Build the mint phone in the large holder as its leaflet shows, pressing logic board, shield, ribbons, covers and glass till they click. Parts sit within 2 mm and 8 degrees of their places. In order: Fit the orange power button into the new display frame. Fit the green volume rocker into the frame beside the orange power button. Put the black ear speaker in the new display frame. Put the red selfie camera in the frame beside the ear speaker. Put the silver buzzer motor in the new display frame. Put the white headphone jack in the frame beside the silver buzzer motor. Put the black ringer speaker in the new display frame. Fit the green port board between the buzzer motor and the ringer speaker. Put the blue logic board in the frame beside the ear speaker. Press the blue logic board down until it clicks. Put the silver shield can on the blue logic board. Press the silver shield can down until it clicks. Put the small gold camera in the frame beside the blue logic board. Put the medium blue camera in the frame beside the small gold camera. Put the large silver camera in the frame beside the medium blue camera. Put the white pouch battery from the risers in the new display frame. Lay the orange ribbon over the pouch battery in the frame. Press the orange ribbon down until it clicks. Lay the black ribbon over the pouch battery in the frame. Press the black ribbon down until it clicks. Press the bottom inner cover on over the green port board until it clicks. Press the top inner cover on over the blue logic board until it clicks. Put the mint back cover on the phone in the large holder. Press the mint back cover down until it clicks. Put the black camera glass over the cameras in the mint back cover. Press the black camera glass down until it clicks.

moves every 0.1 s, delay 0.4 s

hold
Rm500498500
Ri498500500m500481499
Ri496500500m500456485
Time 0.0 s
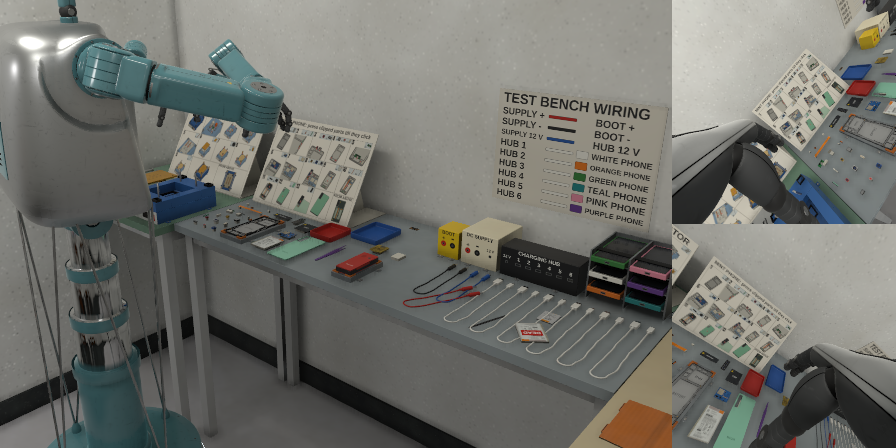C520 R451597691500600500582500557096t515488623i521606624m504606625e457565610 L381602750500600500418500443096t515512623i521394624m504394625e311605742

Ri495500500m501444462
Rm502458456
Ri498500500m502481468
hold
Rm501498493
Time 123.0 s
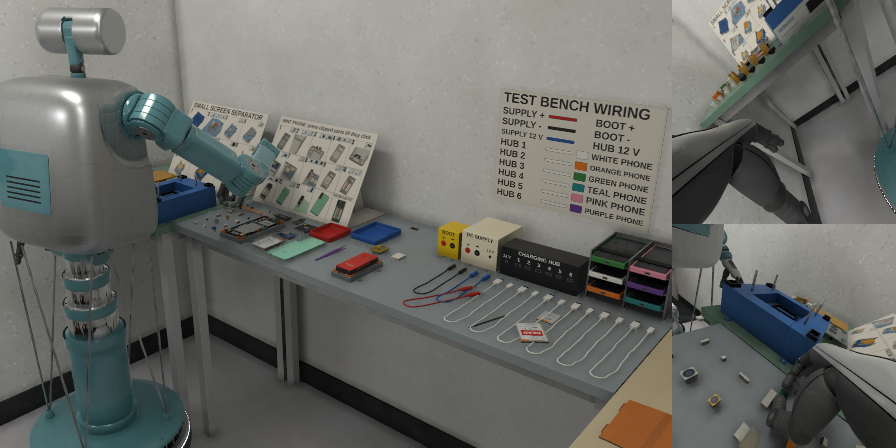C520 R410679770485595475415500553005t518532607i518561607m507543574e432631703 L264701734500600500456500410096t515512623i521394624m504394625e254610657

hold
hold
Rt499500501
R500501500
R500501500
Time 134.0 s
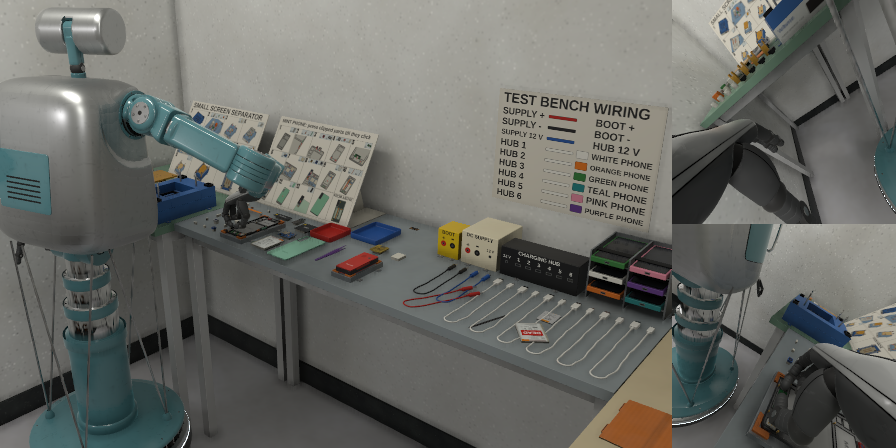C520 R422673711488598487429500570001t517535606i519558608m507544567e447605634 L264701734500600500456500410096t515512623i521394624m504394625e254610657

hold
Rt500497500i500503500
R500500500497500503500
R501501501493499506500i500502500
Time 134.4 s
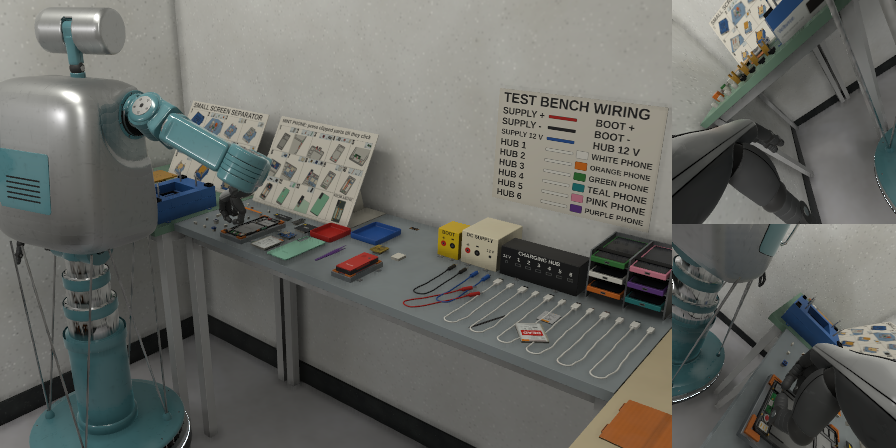C520 R422670711500600501429500570001t517535606i518559608m506543573e443604627 L264701734500600500456500410096t515512623i521394624m504394625e254610657

R502502502490498509500
R503504501489498510500e512502522
R503505501489498510500e502521516
R501507501492498508500
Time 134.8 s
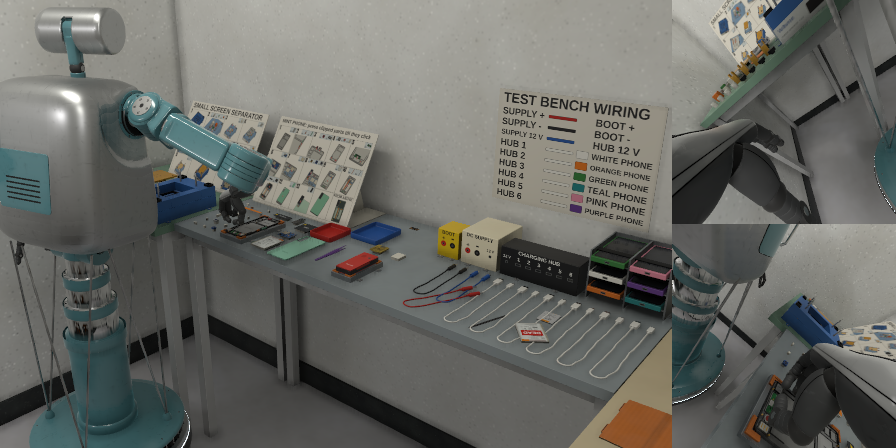C520 R422670711498600499428500570004t517533606i518561608m506543574e444604628 L264701734500600500456500410096t515512623i521394624m504394625e254610657

R500508501496499504500
R500507500
R500503500499500500500
hold
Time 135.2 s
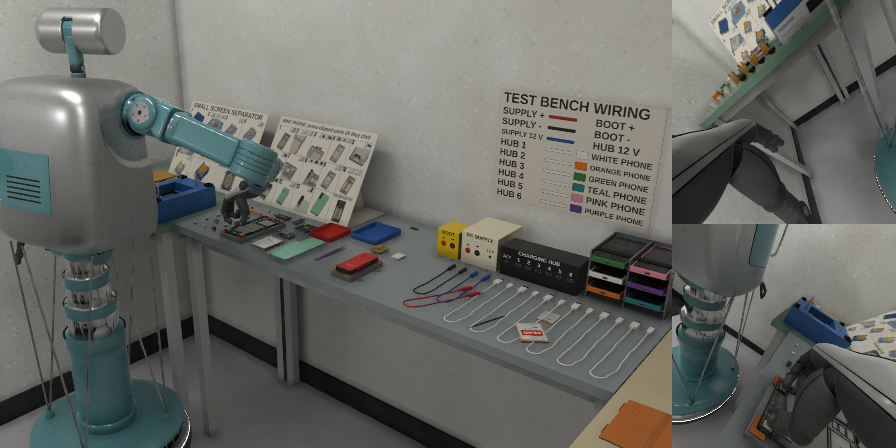C520 R422672711485598484426500568005t517532606i518561608m506543574e449605637 L264701734500600500456500410096t515512623i521394624m504394625e254610657

R500500500500500500500
hold
hold
hold
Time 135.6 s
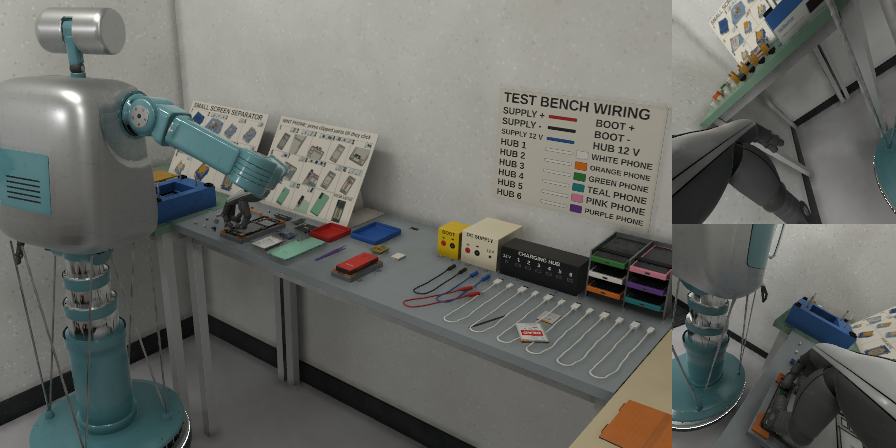C520 R422674711482596479426500567005t517532606i518561608m506543574e448609639 L264701734500600500456500410096t515512623i521394624m504394625e254610657

R500502501
R500506500
R500509500
R500507500
R500504500
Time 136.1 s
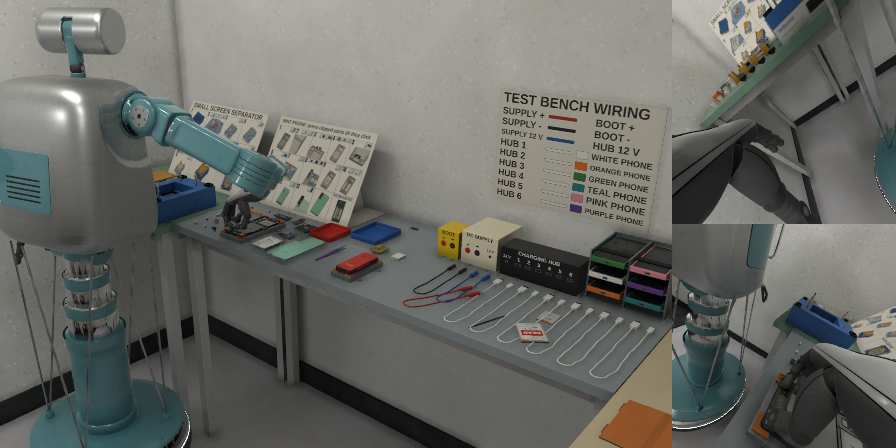C520 R422674711482596479426500567005t517532606i518561608m506543574e448609639 L264701734500600500456500410096t515512623i521394624m504394625e254610657

R500502500
hold
hold
hold
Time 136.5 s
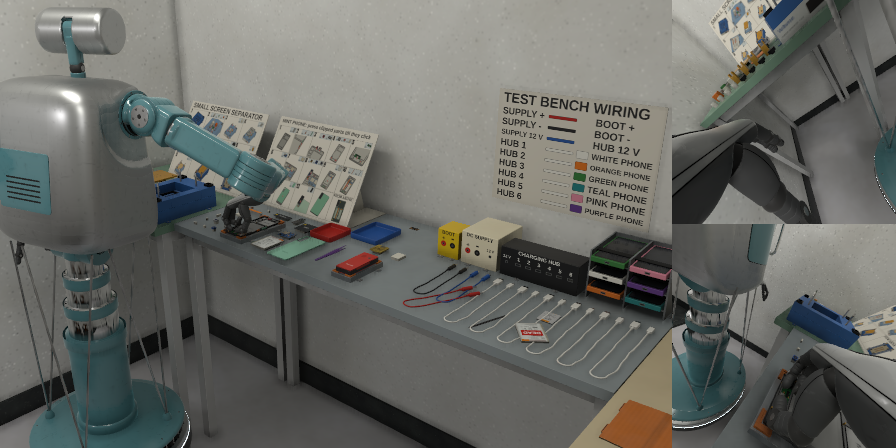C520 R422677711482596479426500567005t517532606i518561608m506543574e447612639 L264701734500600500456500410096t515512623i521394624m504394625e254610657

R500501500
hold
R500502500
R500503500t500500501
R500500500
hold
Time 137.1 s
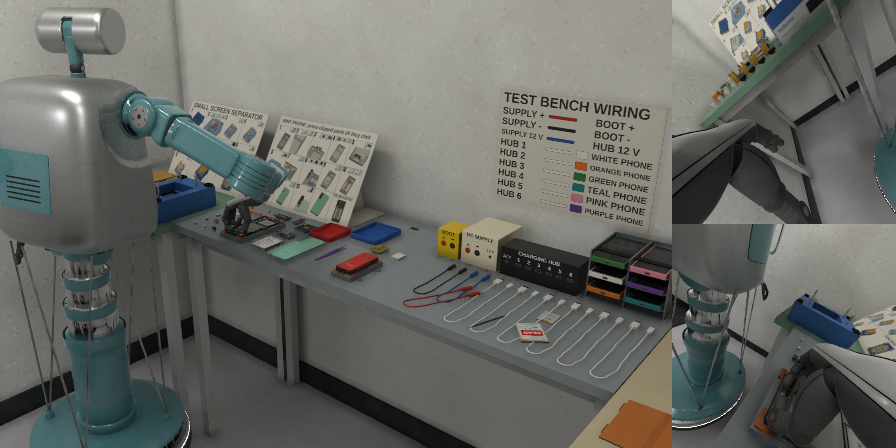C520 R422677711482596479426500567005t517532606i518561608m506543574e447612639 L264701734500600500456500410096t515512623i521394624m504394625e254610657

hold
hold
hold
hold
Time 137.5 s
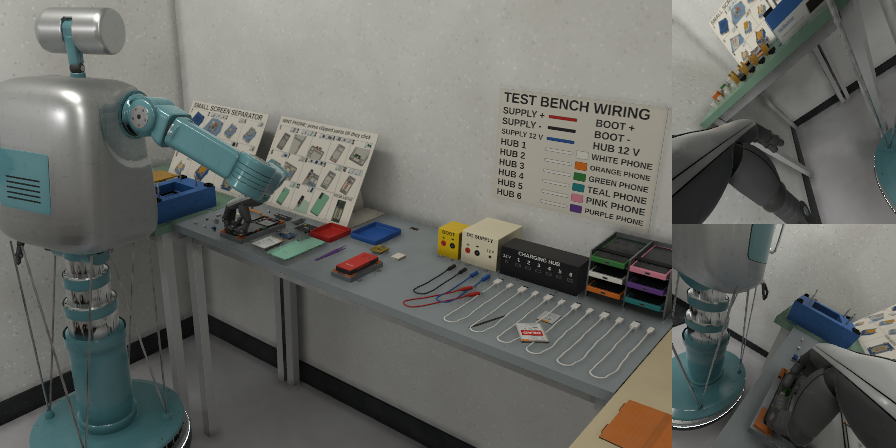C520 R422677711482596479426500567005t518533606i518561608m506543574e447612639 L264701734500600500456500410096t515512623i521394624m504394625e254610657

Rt500501500i500499500
Rt500504500i500495500
hold
Rt500504500i501495500
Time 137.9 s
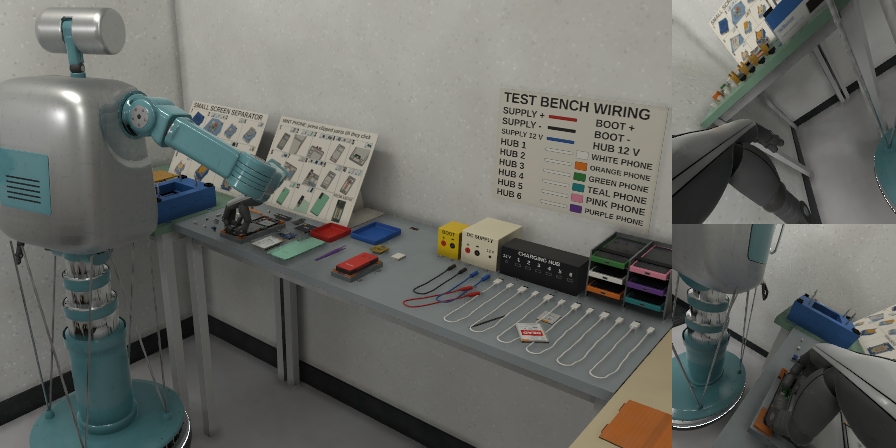C520 R422677711482596479426500567005t518533606i518561608m506543574e447612639 L264701734500600500456500410096t515512623i521394624m504394625e254610657

Ri501495500
Ri501495500
Rt500498499i500498499
Rt500501497i500497497m500500497
R500501499i500498497
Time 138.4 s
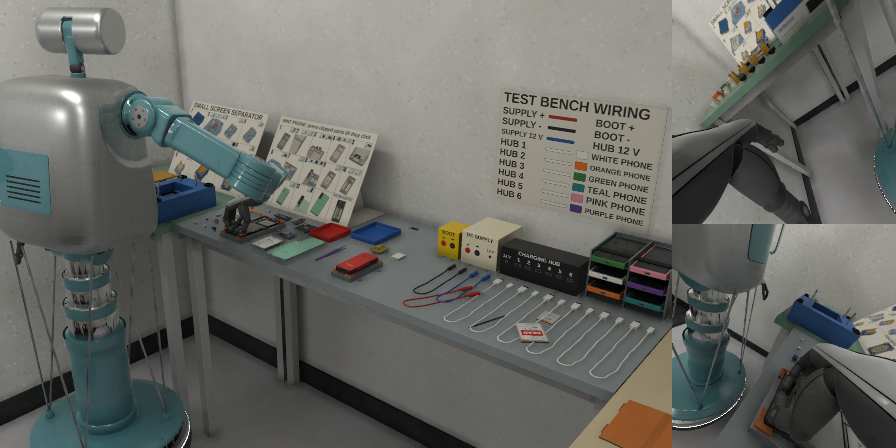C520 R422678711482596479426500567000t518536606i519557608m506543574e447612639 L264701734500600500456500410096t515512623i521394624m504394625e254610657

Rt500504499i500496498m500500497
Rm500500497
R500501500m500500497
Ri501495498m500500497
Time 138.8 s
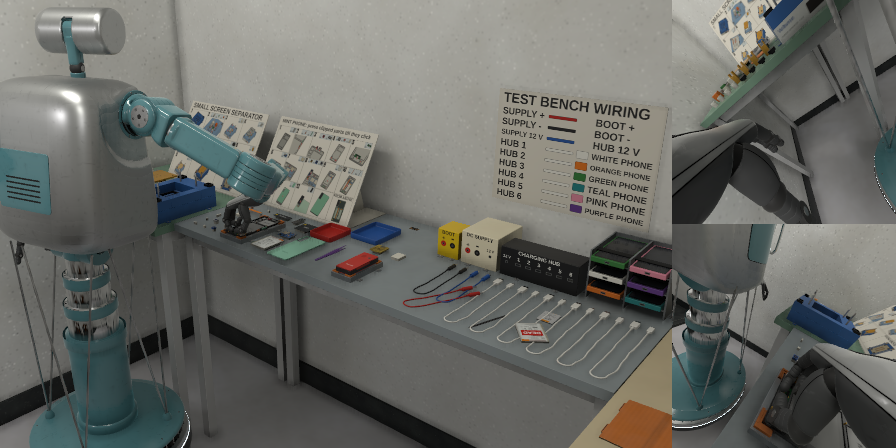C520 R422677711482596479426500567000t518535606i519555608m506544574e447612639 L264701734500600500456500410096t515512623i521394624m504394625e254610657

Rm500500497
Rm500500497
hold
Rm500501498
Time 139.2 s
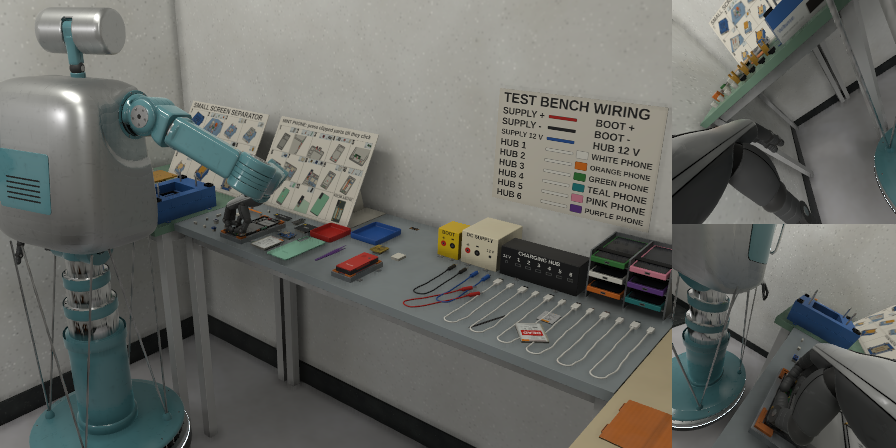C520 R422678711482596479426500567000t517536606i519555608m506544569e447612639 L264701734500600500456500410096t515512623i521394624m504394625e254610657

hold
hold
R500501500500502500500
R500500500500503500500
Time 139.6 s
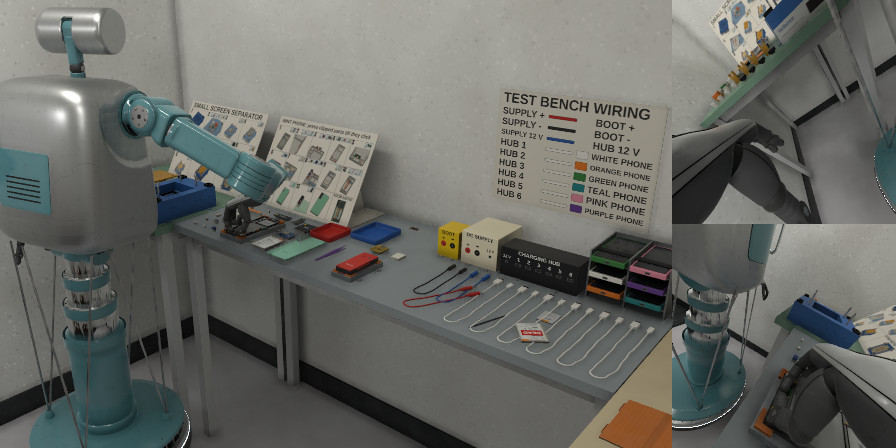C520 R422678711482596479426500567000t518536606i519555609m506544566e447612639 L264701734500600500456500410096t515512623i521394624m504394625e254610657

R500500501500501500500
R499501502500498500500
R499501501500497500500
R499501499500499500500
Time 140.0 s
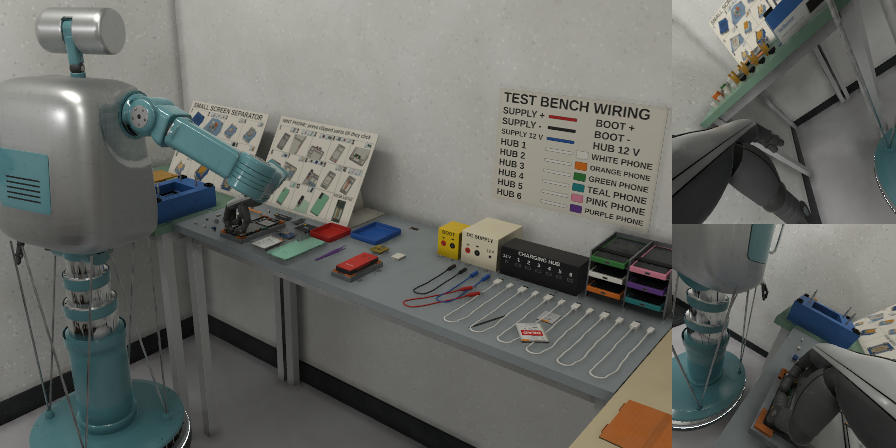C520 R422678711481596480426500568000t517536607i519555609m506545565e447612639 L264701734500600500456500410096t515512623i521394624m504394625e254610657

R499501498500502500500
R501501498500504500500
R502501499500504500500
R502501500500504500500
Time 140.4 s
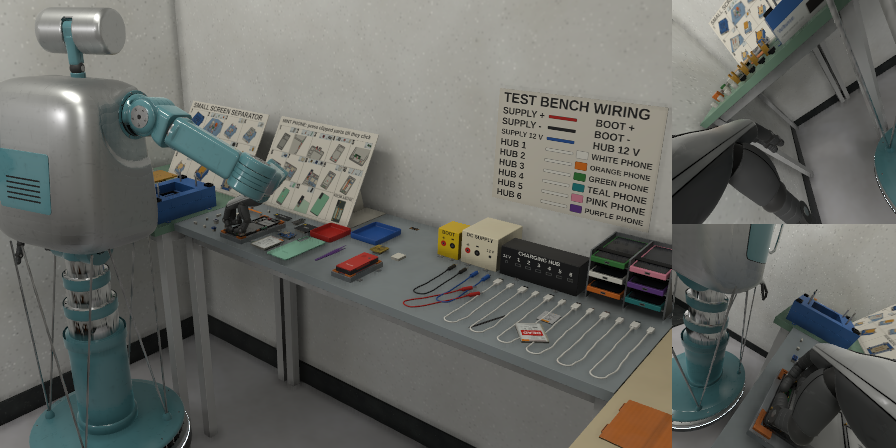C520 R422678711482596479426500567000t518535607i519555609m506545565e447613639 L264701734500600500456500410096t515512623i521394624m504394625e254610657

R501501501500503500500
R500501501
R499501501500498500500
R498501500500495500500
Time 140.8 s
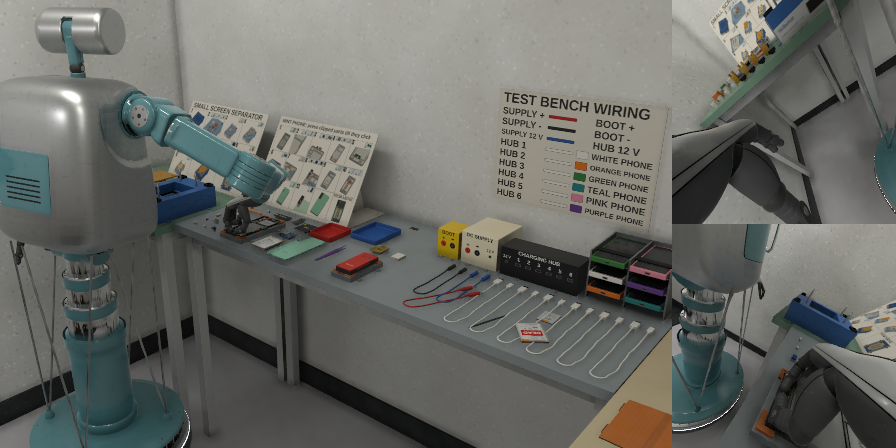C520 R422678711481596480429500570000t517536607i519555609m506545565e447611638 L264701734500600500456500410096t515512623i521394624m504394625e254610657

R499501499
R500501499500500500500
hold
hold
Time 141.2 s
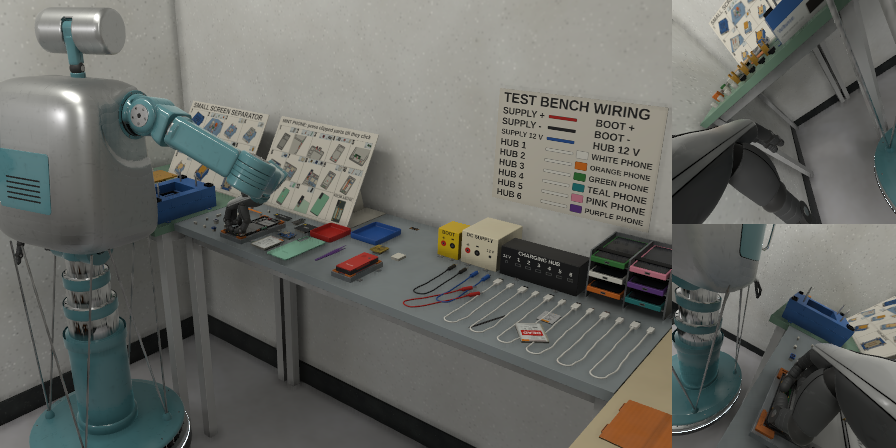C520 R422678711480596481430500571000t517535607i519555609m506545565e447611638 L264701734500600500456500410096t515512623i521394624m504394625e254610657

Rt501503498i501497498
Rt500501499i500499499
Rt500499500i500501500
hold
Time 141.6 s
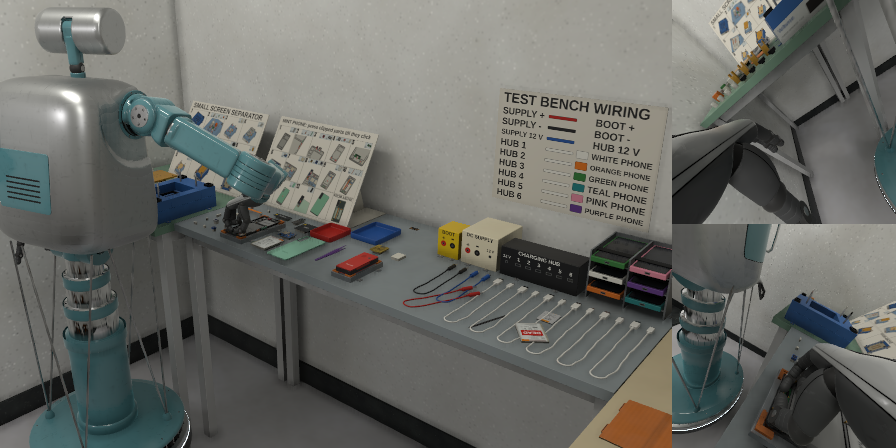C520 R422678711481596480428500569000t517535607i519555608m506545565e447612638 L264701734500600500456500410096t515512623i521394624m504394625e254610657

Rt500498500i500502500
hold
hold
R500501500i499502501
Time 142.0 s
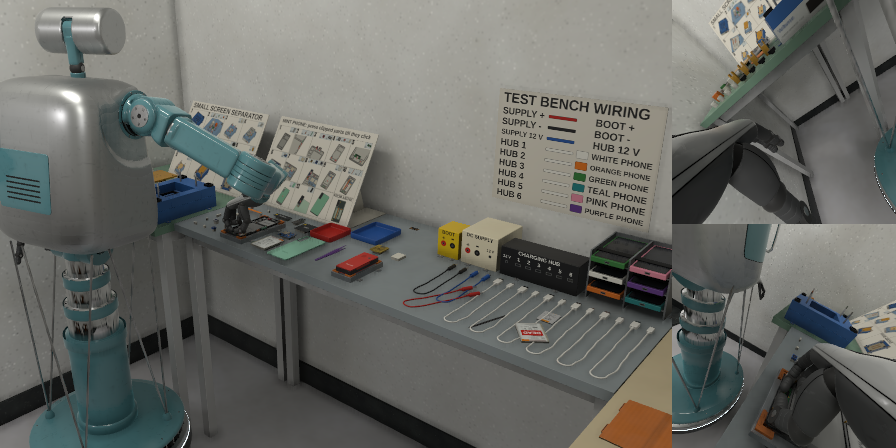C520 R422678711481596480428500569000t517535606i519555608m506545565e447612638 L264701734500600500456500410096t515512623i521394624m504394625e254610657

Rt500499501
hold
hold
R501502500
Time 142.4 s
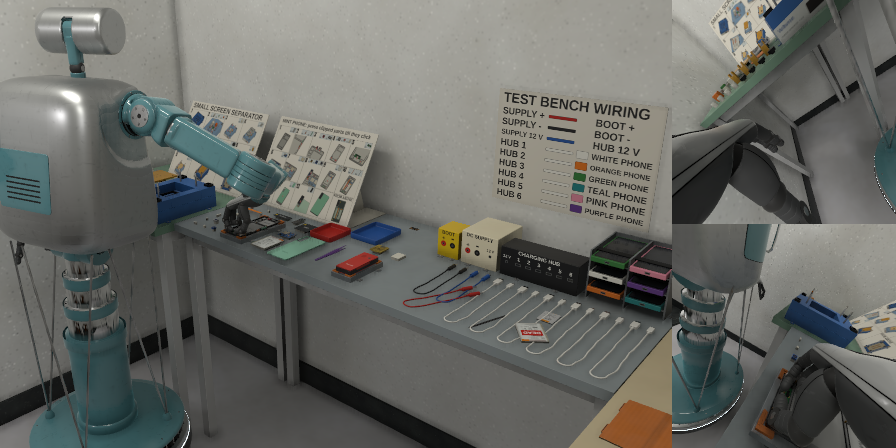C520 R422678711481596480428500569001t517534606i519556607m506545565e447612638 L264701734500600500456500410096t515512623i521394624m504394625e254610657

Ri500502502
R500502500
R500498500t499499501
R500493500500500499500
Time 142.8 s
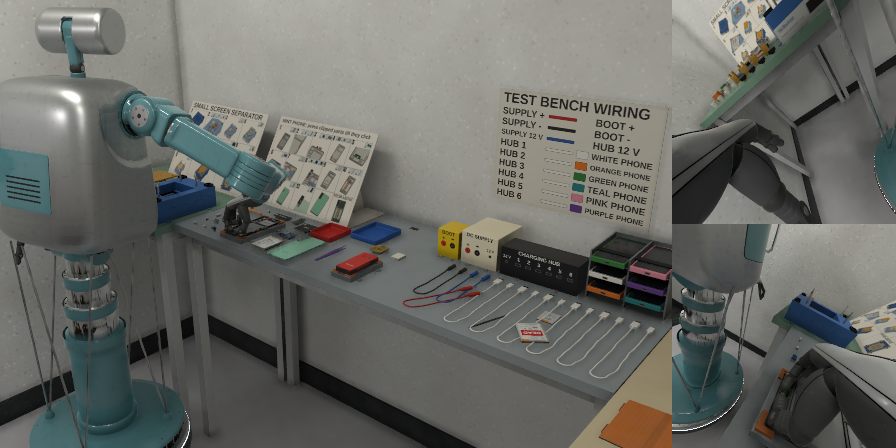C520 R422678711481596480428500569002t517533607i519556608m506545565e447612638 L264701734500600500456500410096t515512623i521394624m504394625e254610657

R500487499504500495500
R499484498510500491500t500502499i499501499m500499503e503471485
R496486498513500488500t501503499i500500498m500499505e496478479
R496490498513500488500m500500506e488493476
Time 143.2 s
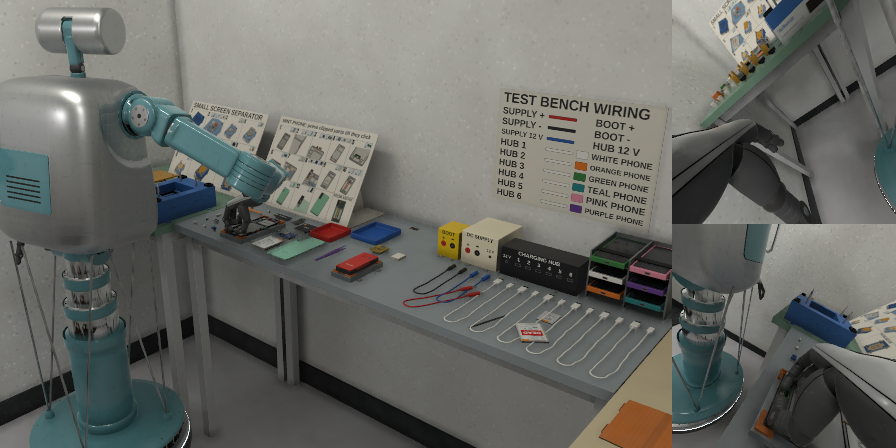C520 R422677711481596480428500569003t517533607i519558609m506545565e447611638 L264701734500600500456500410096t515512623i521394624m504394625e254610657

R499494499509500491500m500500502
Rm500500502
Rm500500502
hold
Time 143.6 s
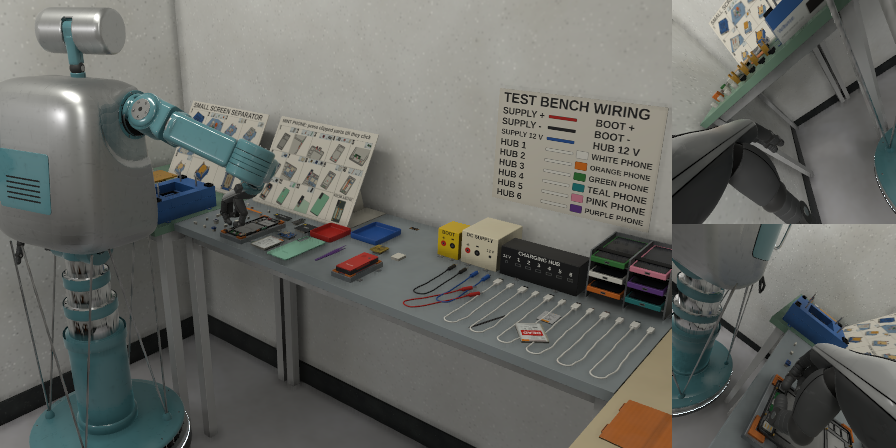C520 R422671711495600494428500569001t517535607i518558608m506544568e447602633 L264701734500600500456500410096t515512623i521394624m504394625e254610657

Rm500500502
Rm500500502e493513497
Rm500500502e483530493
Re476541494
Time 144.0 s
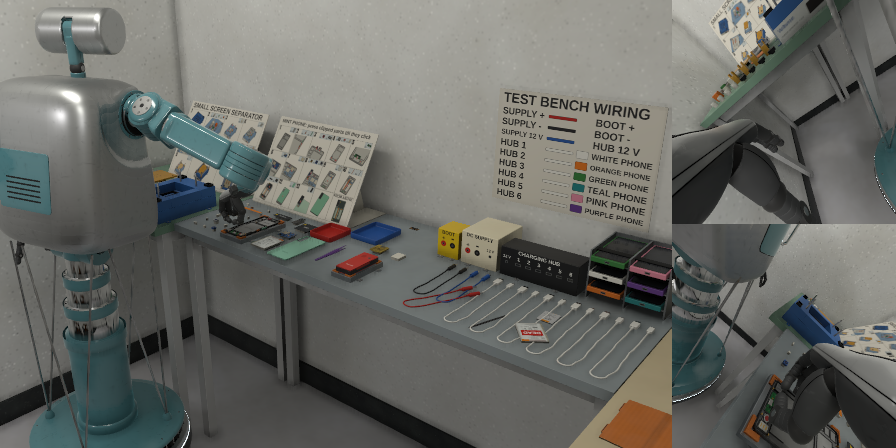C520 R422670711500600500428500570000t518536606i519558608m506544571e444603628 L264701734500600500456500410096t515512623i521394624m504394625e254610657

Re473543497
Re471542502
Re470541506
Re469540510
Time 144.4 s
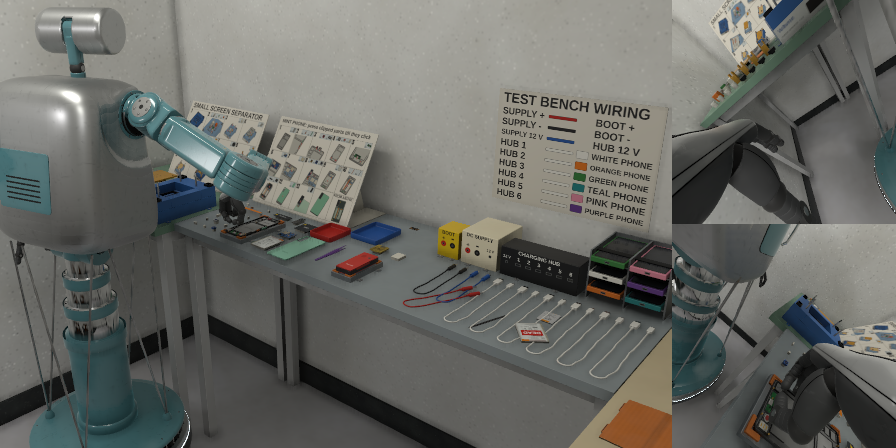C520 R422670711500600500428500570000t518536606i519558608m506544573e441609627 L264701734500600500456500410096t515512623i521394624m504394625e254610657

Re469538514
Re469536518
Re469533522
Re469531526
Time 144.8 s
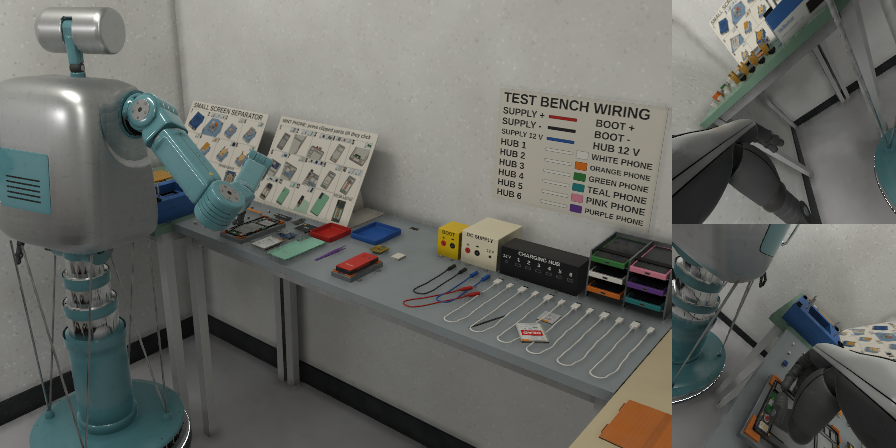C520 R422670711500600500428500570000t518536606i519558608m506544574e429627627 L264701734500600500456500410096t515512623i521394624m504394625e254610657

Re470528529
Re471525532
Re472521534
Re480513526
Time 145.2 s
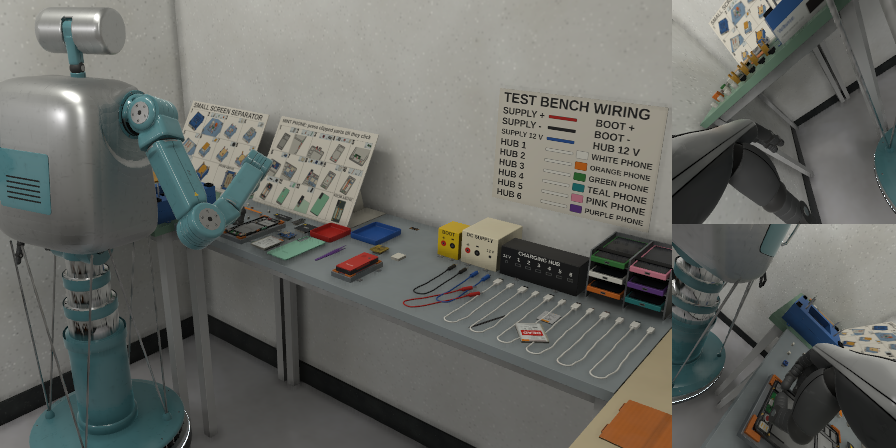C520 R422670711500600500428500569000t518536606i519558608m506544574e415642635 L264701734500600500456500410096t515512623i521394624m504394625e254610657

hold
hold
hold
hold
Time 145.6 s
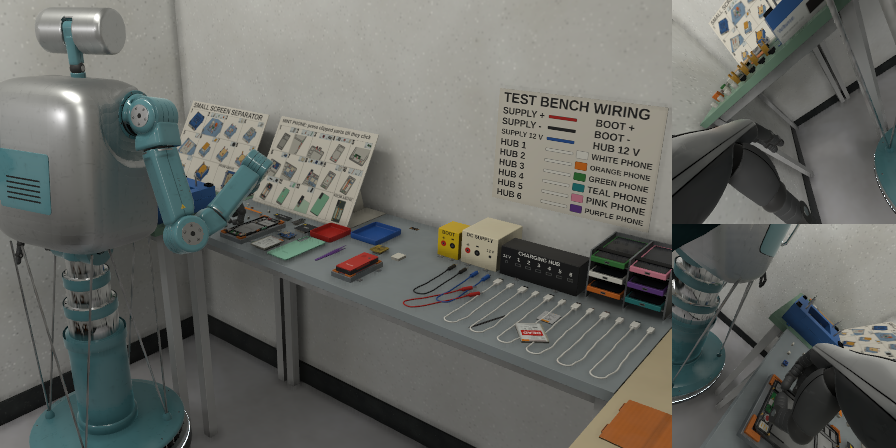C520 R422670711500600500428500569000t518536606i519558608m506544574e402653648 L264701734500600500456500410096t515512623i521394624m504394625e254610657

R508500501t500497500i500503500e510497496
R517500502t500494501i499505500e522492492
R529500505500499500500t500495500i499505500e537485489
R538500506e546478488
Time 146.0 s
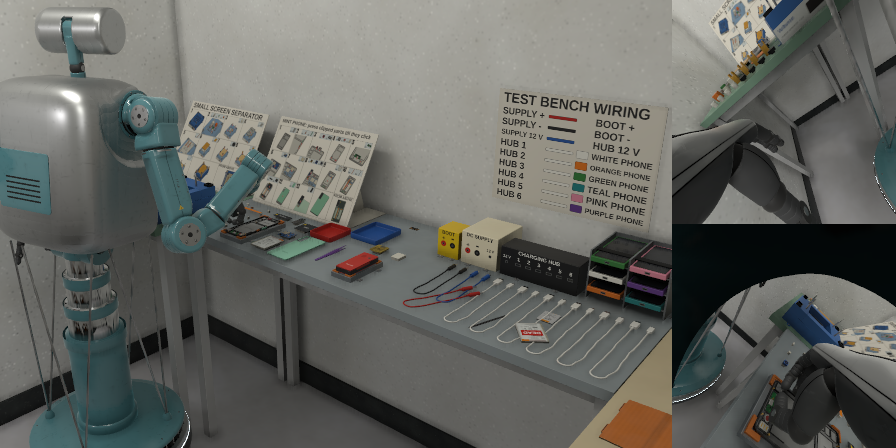C520 R422670711500600500428500569000t518536606i519558608m506544574e400654651 L264701734500600500456500410096t515512623i521394624m504394625e254610657

R540500506501499500500e545475489
R537500506e539475492
R535500506e535475496
R536500505e533475499
